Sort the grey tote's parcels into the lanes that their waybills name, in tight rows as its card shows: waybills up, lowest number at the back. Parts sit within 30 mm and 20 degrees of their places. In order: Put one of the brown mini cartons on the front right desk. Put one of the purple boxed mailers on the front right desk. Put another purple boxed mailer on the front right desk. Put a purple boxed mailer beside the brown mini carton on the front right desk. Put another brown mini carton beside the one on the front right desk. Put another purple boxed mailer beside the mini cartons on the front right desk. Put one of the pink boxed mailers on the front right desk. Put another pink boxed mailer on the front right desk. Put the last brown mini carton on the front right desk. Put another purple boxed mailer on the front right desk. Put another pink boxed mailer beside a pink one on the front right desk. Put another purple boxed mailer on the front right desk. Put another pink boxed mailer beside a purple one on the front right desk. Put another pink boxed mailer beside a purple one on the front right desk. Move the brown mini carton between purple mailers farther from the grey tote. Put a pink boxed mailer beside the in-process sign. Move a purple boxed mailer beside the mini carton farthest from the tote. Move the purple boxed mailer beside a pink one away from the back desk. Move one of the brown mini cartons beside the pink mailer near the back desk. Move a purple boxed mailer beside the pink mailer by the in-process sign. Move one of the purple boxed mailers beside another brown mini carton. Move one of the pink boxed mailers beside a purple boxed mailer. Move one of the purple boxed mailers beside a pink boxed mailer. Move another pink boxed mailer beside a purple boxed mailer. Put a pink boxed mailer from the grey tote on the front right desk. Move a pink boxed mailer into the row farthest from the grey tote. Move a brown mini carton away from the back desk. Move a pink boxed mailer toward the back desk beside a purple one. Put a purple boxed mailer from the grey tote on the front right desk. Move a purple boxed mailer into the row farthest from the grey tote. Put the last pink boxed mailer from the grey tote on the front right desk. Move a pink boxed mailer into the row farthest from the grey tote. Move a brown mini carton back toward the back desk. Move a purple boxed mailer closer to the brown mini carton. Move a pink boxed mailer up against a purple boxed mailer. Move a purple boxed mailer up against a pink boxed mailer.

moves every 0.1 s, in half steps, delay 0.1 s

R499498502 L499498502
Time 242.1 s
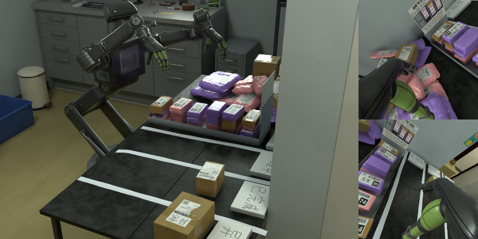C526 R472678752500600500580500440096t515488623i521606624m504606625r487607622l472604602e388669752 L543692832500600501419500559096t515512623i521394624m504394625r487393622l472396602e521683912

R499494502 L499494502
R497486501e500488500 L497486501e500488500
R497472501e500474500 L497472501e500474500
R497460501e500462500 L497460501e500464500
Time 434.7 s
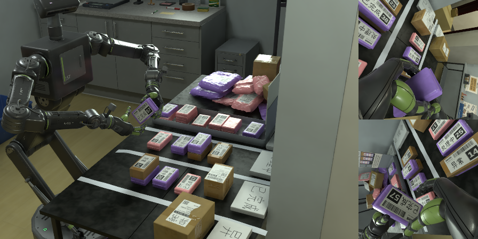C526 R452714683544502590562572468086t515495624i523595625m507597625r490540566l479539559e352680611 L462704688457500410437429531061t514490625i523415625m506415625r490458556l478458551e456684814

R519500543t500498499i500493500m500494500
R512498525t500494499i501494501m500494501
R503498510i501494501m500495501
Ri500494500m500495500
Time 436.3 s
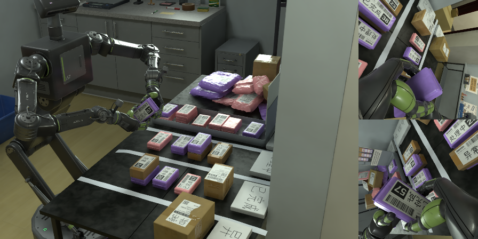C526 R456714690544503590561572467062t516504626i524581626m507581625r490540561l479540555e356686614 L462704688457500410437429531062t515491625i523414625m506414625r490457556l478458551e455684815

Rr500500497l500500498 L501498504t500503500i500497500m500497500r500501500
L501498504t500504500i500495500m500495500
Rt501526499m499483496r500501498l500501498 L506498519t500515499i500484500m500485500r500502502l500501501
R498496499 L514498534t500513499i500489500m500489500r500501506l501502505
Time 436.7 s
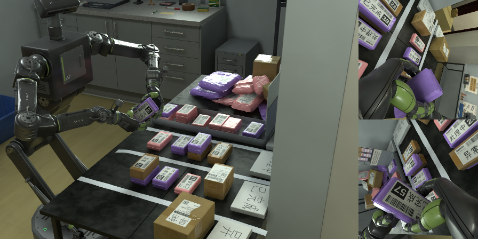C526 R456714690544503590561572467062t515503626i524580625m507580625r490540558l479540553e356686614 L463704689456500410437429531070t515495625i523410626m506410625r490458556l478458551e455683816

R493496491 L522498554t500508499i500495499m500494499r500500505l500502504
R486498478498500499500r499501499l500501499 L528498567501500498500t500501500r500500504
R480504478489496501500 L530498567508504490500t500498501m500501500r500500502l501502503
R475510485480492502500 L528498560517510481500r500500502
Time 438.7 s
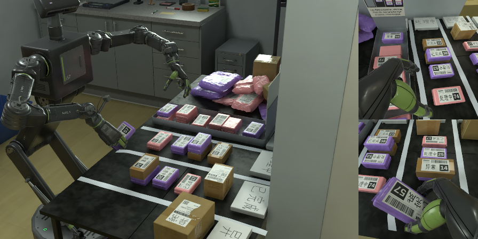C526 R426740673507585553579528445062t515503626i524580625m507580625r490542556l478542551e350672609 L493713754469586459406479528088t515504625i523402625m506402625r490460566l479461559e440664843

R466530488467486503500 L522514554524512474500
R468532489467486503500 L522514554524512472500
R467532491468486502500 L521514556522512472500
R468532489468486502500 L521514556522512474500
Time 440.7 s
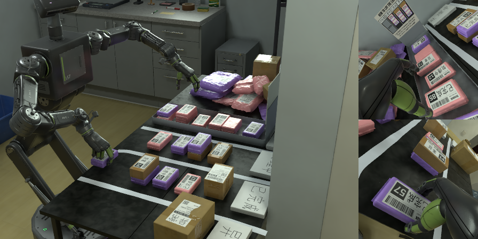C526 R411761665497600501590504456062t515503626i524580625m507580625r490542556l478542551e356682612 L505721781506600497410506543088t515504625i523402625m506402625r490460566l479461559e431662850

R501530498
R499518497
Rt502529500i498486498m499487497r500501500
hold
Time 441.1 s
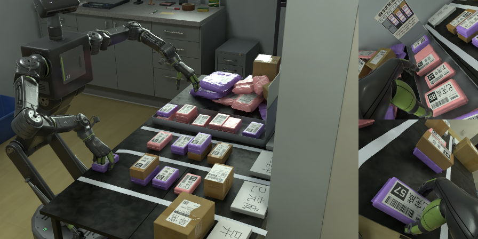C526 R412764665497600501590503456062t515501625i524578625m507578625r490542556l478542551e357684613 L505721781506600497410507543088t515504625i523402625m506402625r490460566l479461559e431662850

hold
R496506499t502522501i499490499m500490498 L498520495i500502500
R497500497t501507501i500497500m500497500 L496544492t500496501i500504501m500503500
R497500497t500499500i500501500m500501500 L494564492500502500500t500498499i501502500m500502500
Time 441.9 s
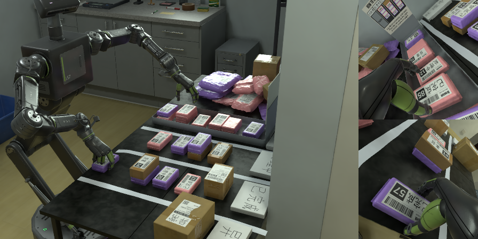C526 R413758664497600502589503455076t515495625i523587626m506586625r490542557l478542551e356681612 L504741779506600497411507545072t515495626i523409626m506408625r490460564l479461558e434667847

R536414481498498495500i500510500m500510500r500498506l501498506 L496506499
R541410478496500494500t500500501l501499503 Lt500503499
R544408477496500492500t500505501l501498504
R544410477498498493500t500508501r500500502l501499503
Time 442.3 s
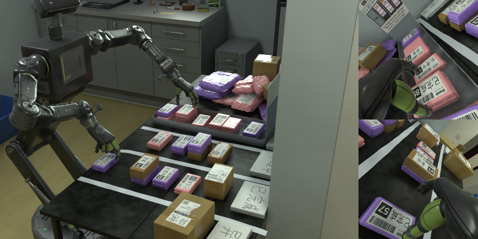C526 R421742661501600499590499456092t515490624i523597626m506596625r490541562l478540556e356670610 L504742779506600497411507545083t515502625i524404626m506404625r490460566l478461560e434667847

R544412477498498495500r500500502e502452494 L498498499
R539422480498500495500r500500502e507456498
R529440485498500495500t500501500r500500502l500500501e504468499
R513466492r500500502e504482501
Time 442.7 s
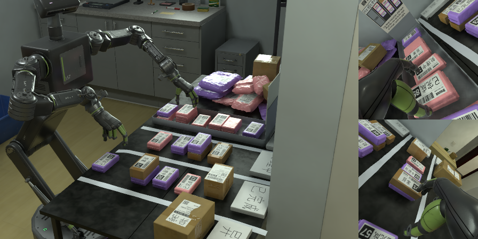C526 R431724656505600498590494456084t515497624i523597626m506596625r490540564l479539559e357661609 L504742779506600497411507545084t515503624i524404626m506404625r490460566l478461560e434667847

R503486497
hold
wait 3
R497500497
hold
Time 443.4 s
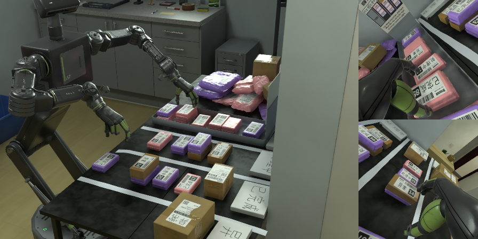C526 R432722655506600497590494456084t515497625i523597626m506596625r490540566l479539559e357660609 L504742779506600497411507545084t515503624i524404626m506404625r490460566l478461560e434667847

hold
hold
L498518499
L500538500
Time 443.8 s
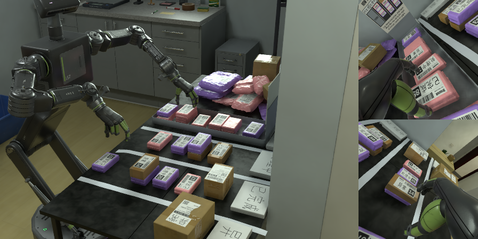C526 R432722655506600497590494456084t515497625i523597626m506596625r490540566l479539559e357660609 L504742779506600497411507545084t515503624i524404626m506404625r490460566l478461560e435668847

L500546500
L500540500e510510491
L498522499e510506491
L498504499e503500497
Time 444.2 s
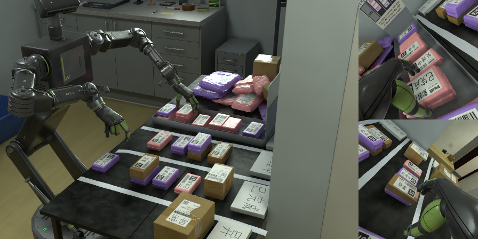C526 R432722655506600497590494456084t515497625i523597626m506596625r490540566l479539559e357660609 L504752779506600497411507545084t515503624i524404626m506404625r490460566l478461560e437670845

hold
hold
Lt500495500i500504500m500505500
hold
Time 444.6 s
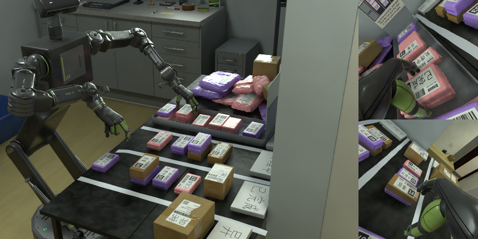C526 R432722655506600497590493456084t515497625i523597626m506596625r490540566l479539559e357660609 L504752779506600497411507545083t515502624i524404626m506404625r490460566l478461560e437670845

Li500504500m500505500
Lt500496500i500504500m501505500
Lt500496500i500504500m501505500
Lt500496500i500504500m500505500
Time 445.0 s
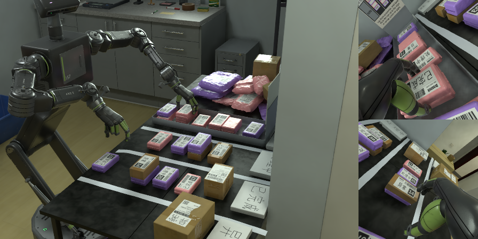C526 R432722655506600497590494456084t515497625i523597626m506596625r490540566l479539559e357660609 L504752779506600497411507545070t515496624i524411626m507412625r490460566l478461560e437670845

Lt500501500i500504500m500505500
Lt500501500i500505500m499500500
Li500500499
Lt501486500i500504500m500505499r500500499l501500499
Lt501472498i499510500m500512498r500500497l501500497
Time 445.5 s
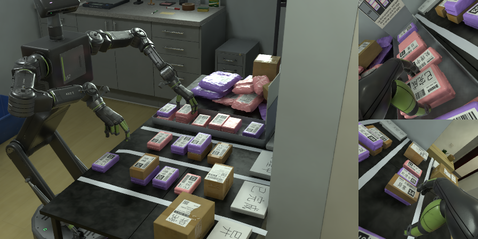C526 R432722655506600497590494456084t515497625i523597626m506596625r490540566l479539559e357660609 L504752779506600497411507545068t515496624i524413625m506413625r490459566l479461560e437670845

Lt502464495i499516500m500517497
Li499516499r500500497l501500497
Lt502465494i499518498m500518496r500500497l501500497
L498492499
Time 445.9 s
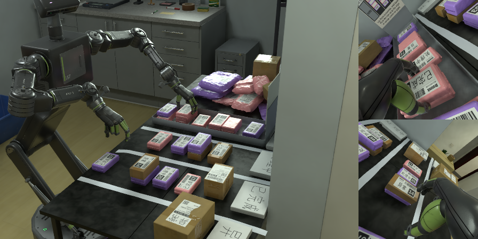C526 R432722655506600497590494456084t515497625i523597626m506596625r490540566l479539559e357660609 L504752779506600497411507545064t515493625i524414625m506414625r490460562l480461556e437670845

L498468499r500500497l500500498
L497440497m499518497r500500497l500500498
L488424479
L475426455
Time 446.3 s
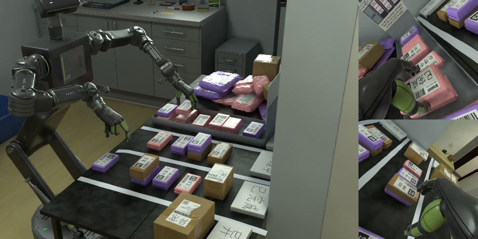C526 R432722655506600497590493456084t515497625i523597626m506596625r490540566l479539559e357660609 L503740776506600497411507545064t515493625i524415625m506414625r491460558l479461553e435667847

L461452429r499499498l500499499
L452478412500498500500
L449496404
L449500404r500499499l500499499e545528450
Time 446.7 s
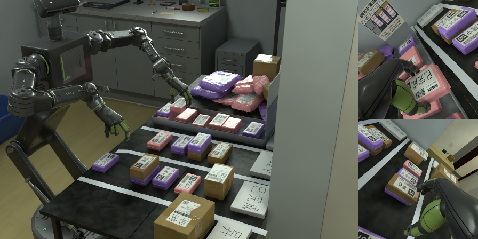C526 R432722655506600497590494456084t515497625i523597626m506596625r490540566l479539559e357660609 L493736757506600497410507544064t515493625i524415625m506414625r490459557l479460552e440670841

L447506403
R497498501 L448510406500500500500
L446516405r500498499l500499499
L448518406
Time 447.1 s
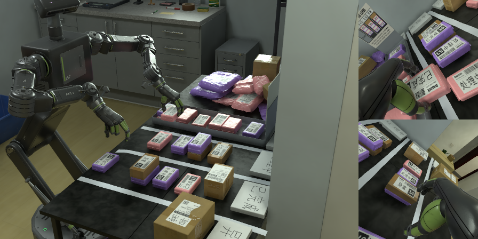C526 R432722655506600497590493456084t515497625i523597626m506596625r490540566l479539559e357660609 L483739739506600497410507544064t515493625i524415625m506414625r490458556l478459551e450679828

L449518408e534542414
L450518413e528538412
L460522427e518536424
L469526449e509530444
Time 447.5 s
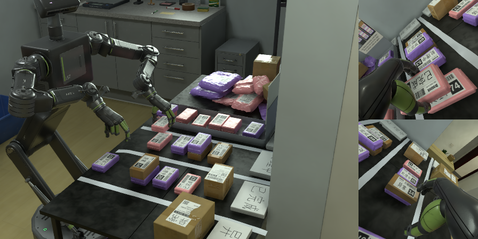C526 R432722655506600497590494456084t515497625i523597626m506596625r490540566l479539559e357660609 L473744720506600498410507544064t515493625i524415625m506414625r490457556l478458551e456687810

L483516475
hold
hold
L499496502
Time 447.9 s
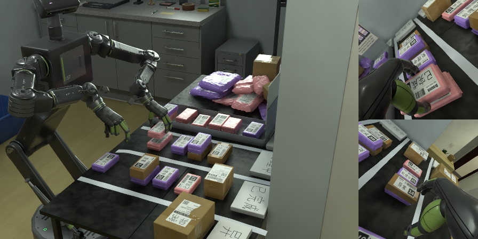C526 R432722655506600497590493456084t515497625i523597626m506596625r490540566l479539559e357660609 L472746718506600498410507544064t515493625i524415625m506414625r490457556l478458551e456690806

hold
L498496499500498500500
L498506499
L497524501
L497534501
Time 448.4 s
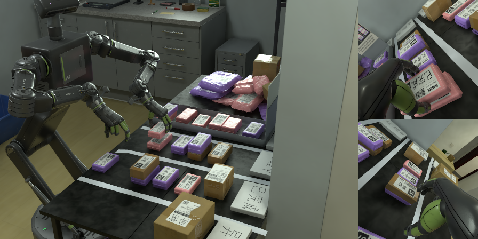C526 R432722655506600497590494456084t515497625i523597626m506596625r490540566l479539559e357660609 L472747717506600498410507543064t515493625i524415625m506414625r490457556l478458551e456691806

L497534501
L499524502
L499510502
hold
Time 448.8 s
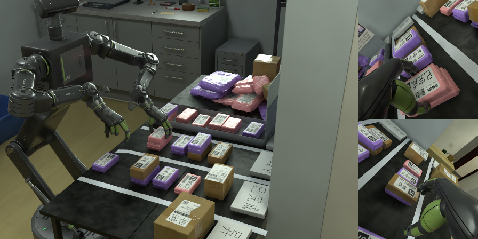C526 R432722655506600497590493456084t515497625i523597626m506596625r490540566l479539559e357660609 L472753717506600497410507543064t515494625i524415625m506415625r490457556l478458551e455693805

hold
L497500501t502473497i499513499m500513498
L497496501t501491500i500504500m500504500
Lt500501500i500499500m500499500
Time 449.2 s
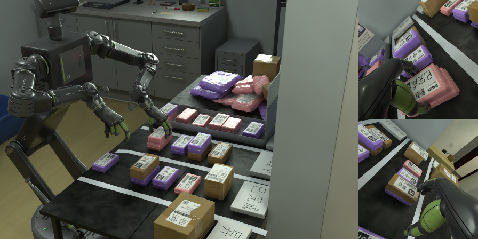C526 R432722655506600497590494456084t515497625i523597626m506596625r490540566l479539559e357660609 L472753717506600498410507543065t515494624i524414625m506414625r490457556l478458551e455693805

L499492504t500503500i500497500m500497500
L499468510t500504500i500495500m500495500
L500442523t500509500i500489500m500489500r500502504l500502504
L505438553500502500500t500506500i500492500m500492500l500501503e500454555
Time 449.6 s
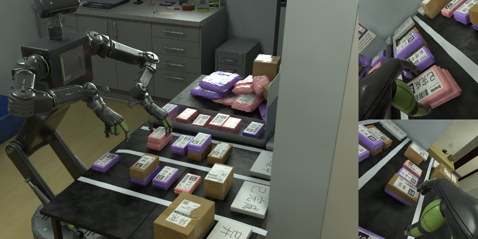C526 R432722655506600497590494456084t515497625i523597626m506596625r490540566l479539559e357660609 L472747720506600498410507543077t515500625i524408625m506408626r490457556l478459551e455690808

L508446581r500502507l501502506e488446583
L510460601t500499500r500500504l501501503e471446602
L511474608500502500500r500500504l500500502
L513482610l500500502
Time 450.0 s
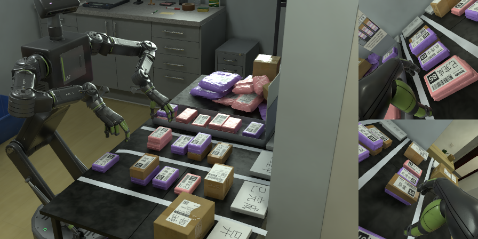C526 R432722655506600497590493456084t515497625i523597626m506596625r490540566l479539559e357660609 L474738739507600497411507544084t515503625i524403625m506403625r490459563l478461556e449679828

L511488610500502500500r500500502l501501502
L510490611r500500502l501501503
L511492610500502500500
L511500610r500501501
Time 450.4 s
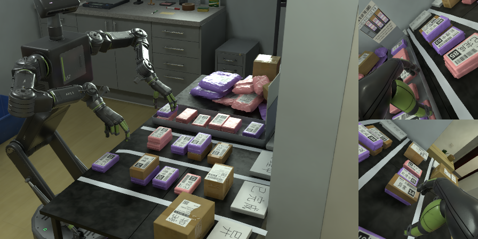C526 R432722655506600497590493456084t515497625i523597626m506596625r490540566l479539559e357660609 L476736763506600497411507546084t515502625i524403625m506403625r490459565l479461559e434667848

L510508607502502501500
L508518592
L506524568500502500500
L502516537
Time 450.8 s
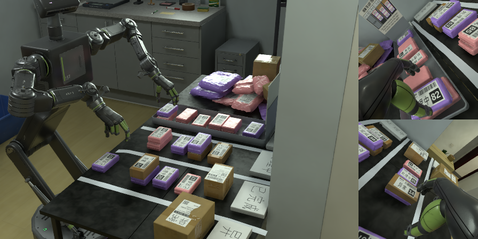C526 R432722655506600497590493456084t515497625i523597626m506596625r490540566l479539559e357660609 L479741784506600497412507547084t515502625i524403625m506403625r490460566l479461560e422658855

hold
hold
L498498499
L498502499
L498522499
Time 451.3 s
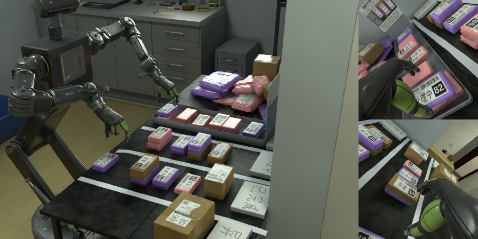C526 R432722655506600497590494456084t515497625i523597626m506596625r490540566l479539559e357660609 L479741784506600497412507547084t515502625i524403625m506403625r490460566l479461560e421658856

L498544499
L498554499
L498548499
L497528497
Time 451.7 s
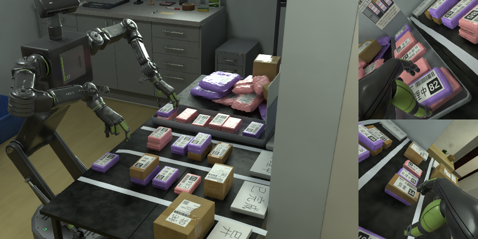C526 R432722655506600497590494456084t515497625i523597626m506596625r490540566l479539559e357660609 L479752784506600497412507547084t515502625i524403625m506403625r490460566l479461560e425662854

hold
hold
hold
Lt501495500i500505500m500505500
hold
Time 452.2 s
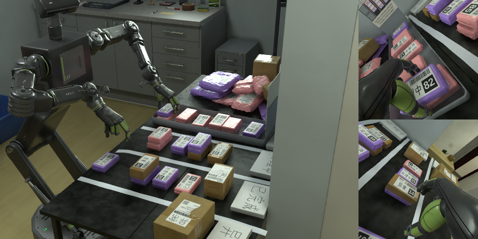C526 R432722655506600497590493456084t515497625i523597626m506596625r490540566l479539559e357660609 L479753784506600497412506547083t514503624i524404625m506404625r490460566l479461560e426663853

Li500505500m500505500
Lt501494500i500505500m500505500
Lt501494500i500506500m500505500
Lt500495500i500505500m500505500
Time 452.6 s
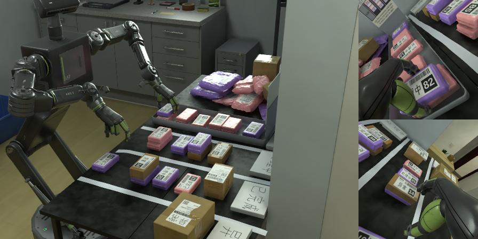C526 R432722655506600497590494456084t515497625i523597626m506596625r490540566l479539559e357660609 L479753784506600497412507547069t515496624i524412625m506411625r490460566l479461560e426663853

Lt500495500i500505500m500505500
Lt500499500i500501500m500505500
Lt500492500i500504500m500503499
Lt501479499i499510500m500508499r500500498l500499498
Lt502466496i499516499m500514497r500500497l501500497
Lt502465495i499517499m500516497l501500497
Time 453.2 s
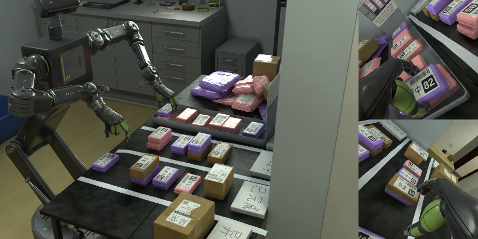C526 R432722655506600497590494456084t515497625i523597626m506596625r490540566l479539559e357660609 L479753784506600497412507547064t515493624i524415625m506414625r490460564l479461558e426663853

Lt502464494i499519498m500517497r500500497l501500497
Lr500500497
L498494499l500500498
L498472499t503465494r500500497l500500498
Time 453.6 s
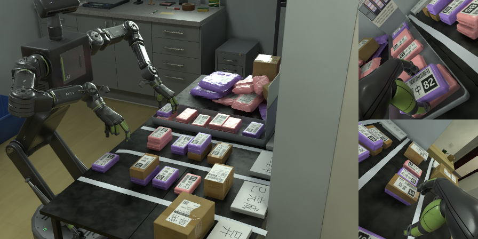C526 R432722655506600497590494456084t515497625i523597626m506596625r490540566l479539559e357660609 L479753784506600497412507547063t515493625i524415625m506415625r491460561l479461555e426663853

L496448494500498500500
L481440468i498518498r500499497l500499498
L468448440
L458468420
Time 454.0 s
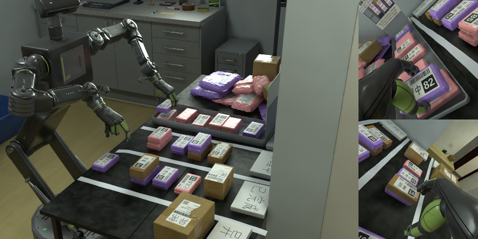C526 R432722655506600497590493456084t515497625i523597626m506596625r490540566l479539559e357660609 L476743780506600497411507546063t515493625i524415625m506415625r491460558l479460553e425661854

L455482410500498500500r499499499l500499499
L454490408e559544457
L451494409500498500500
L451496409r500499499l500499499
